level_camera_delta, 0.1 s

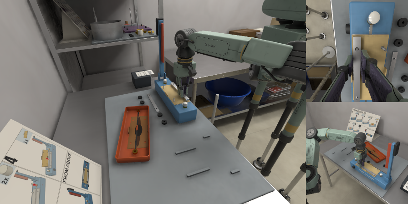R 123 376 647, 0 100 0, -96 0 -29, 15. Base. Camera 1281, -3 55 84, 100 6 0

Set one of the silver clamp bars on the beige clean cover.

R500506500500500500485
